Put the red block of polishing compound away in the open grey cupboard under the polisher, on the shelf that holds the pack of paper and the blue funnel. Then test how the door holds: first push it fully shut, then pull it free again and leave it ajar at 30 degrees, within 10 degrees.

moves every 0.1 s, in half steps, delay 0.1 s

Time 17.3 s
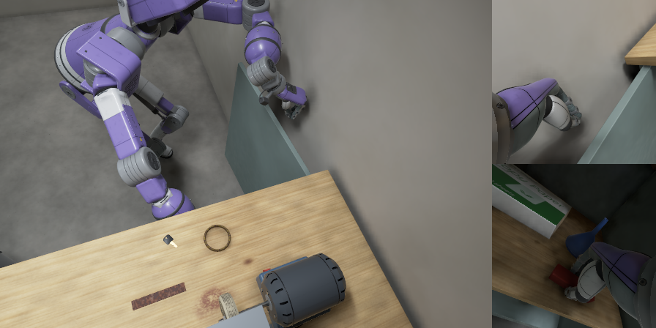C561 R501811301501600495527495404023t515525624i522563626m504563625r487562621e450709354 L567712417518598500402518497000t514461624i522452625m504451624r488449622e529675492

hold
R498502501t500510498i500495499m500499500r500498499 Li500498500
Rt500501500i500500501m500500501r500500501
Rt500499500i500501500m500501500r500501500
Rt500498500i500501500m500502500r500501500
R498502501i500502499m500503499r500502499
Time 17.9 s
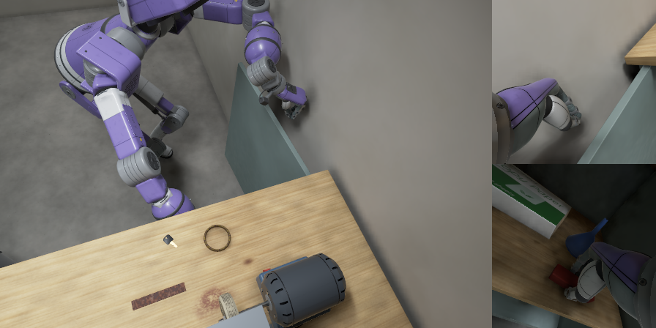C561 R501811301501600495527495404026t515523625i522564626m504564626r487564622e450709354 L567712417518598501402518497000t514461624i521452625m504451624r488449622e529675492

R500496500t500498500i500503500m500503500r500503500
R500478500t500493500i500512499m500509500r500511500
R498458504t500495500i500510500
R484446519494496502500t500497500m500506500
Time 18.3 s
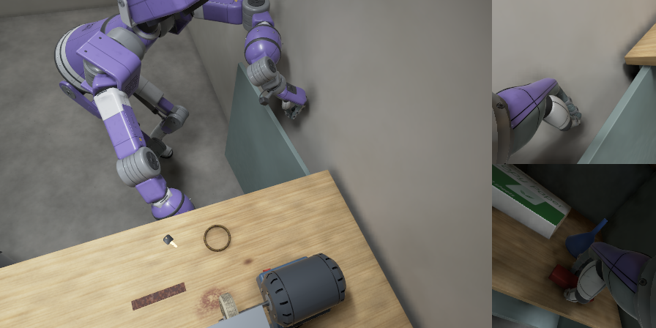C561 R500810301501600495527495404033t515520624i522569626m504569625r487568622e450707354 L567712417518598501402518497000t514461624i521452625m504451624r488449622e529675492

R468448541489488505500i499501500
R450462568482480510500t500501500m500501500
R439480588477476513500
R433490597475474513500e472482488
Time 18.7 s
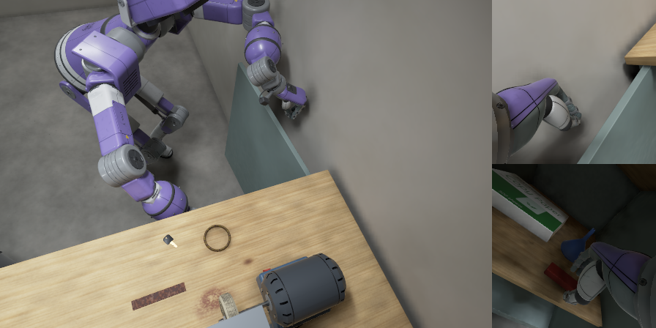C561 R494799309498599487534489407042t515518624i521575626m504575625r487575622e441696347 L567712417518598501402518497000t514461624i521452625m504451624r488449622e529675492

R431492598475474513500
R429490597476474514500
R426488594474474515500t500503500i500497500m500497500r500497500 L498502501
R421484586474472515500t500504500i500498500m500499500r500496500 L498526501
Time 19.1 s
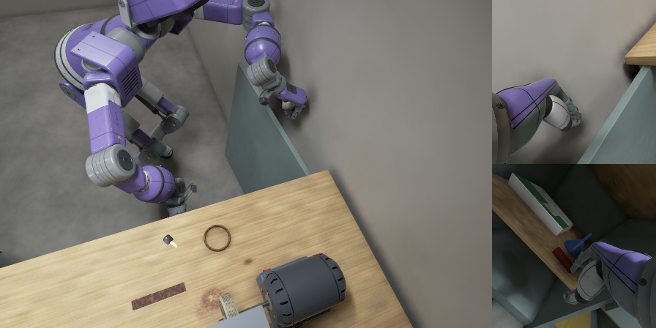C561 R481797329494595469552476418042t515518624i521575626m504575625r487576622e436693346 L567712417517598501402517497000t514461624i521452625m504451624r488449622e529675492

R419478573473472514500t501510498i500494499m500497499 L500550500
R414470559471472515500t500502500i500498500m500499500e498510501 L500566500
R413464547471474515500t501507499i500495499m500497499e497508499 L497568499
R410456535474474515500t500497501i500501500m500499500e492502498 L488560496500502500500
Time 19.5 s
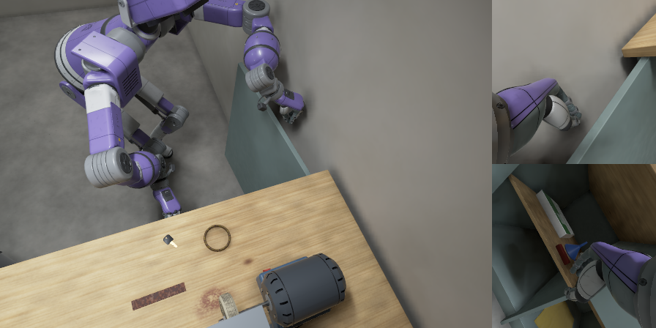C561 R465791344493586450570468436031t515526624i521570625m504572625r487572622e435695345 L566721417518598501402518497000t514461624i521452625m504451624r488449622e529679492

R405452528474474515500e489504498 L477550491500504500500
R409452523473474514500e478510496 L467528484500506500500t501498499i501498500
R411454522473474514500e430516487 L457518476501510502500t501499499m500501500
R410454521473474514500e367510482 L450506469500516500500i500498500
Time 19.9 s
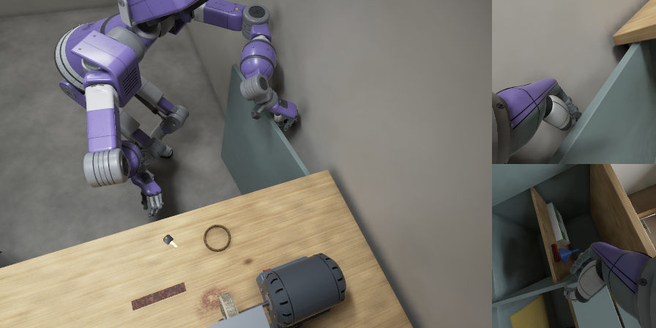C561 R447781351496575434583466456033t515523624i521571625m504571625r487572622e432696345 L563730416517598500402517499000t513459624i522451625m504450625r488449622e530683491

R407452520471474515500e339500491 L442500465500522500500i500498500
R416458519471472515500e367494504 L441498460500524500500
R433470515471472515500e409494509 L442500455500526500500
R452484508471472515500e435494508 L446502450500526500500
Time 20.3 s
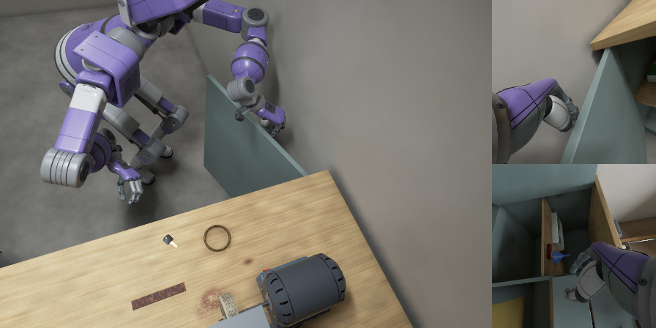C561 R430770355503561421593469479033t515523624i521571625m504571625r487572622e405697344 L551731409517598498402517513000t513460623i522452625m504451625r488449622e529684488

R463492503471472515500e440494512 L449500447500526500500t501497499
R474498501473472514500e436492517 L453502445500526500500
R479502502473472514500e435488518 L457500444500526500500
R481504501473472514500e440488519 L459500441500526500500i500498500
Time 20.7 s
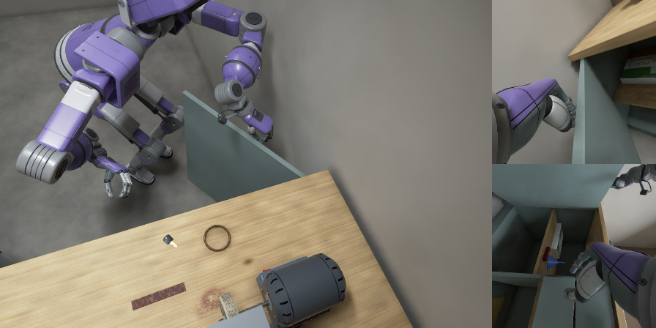C561 R422767356514546412597477503033t515523624i521571625m504571625r487572622e392695347 L541731398517598495406517531000t513461623i522452625m504451625r488449622e527684482

R483504500473472514500e461492514 L463500438500526500500t501495499i500499500
R484504499473472514500e481496508 L467500438500524500500t502490497i500502498m500502499
R484504499475474513500 L475500442500522500500t502487496i499504498m500503499
R487504499478478510500 L482500449500520500500t502486496i499505498
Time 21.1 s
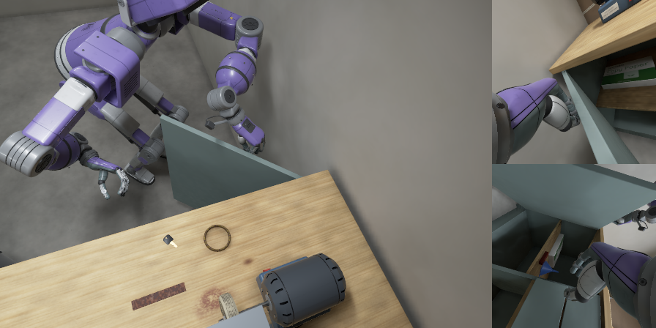C561 R419767356528530409596490526033t515523624i521571625m504571625r487572622e383693350 L533731386515599492414517547000t513460623i522452625m504451625r488449622e524684475

R490504500484482509500 L486500454498518501500t503486495m501503498
R493502500492490506500 L489498459497514499500m501503498
R498500501497496502500 L495500467499512498500t503488496i499504498m500502498
R516498516e480498509 L495500472499510498500t502493498i500501499m500501499
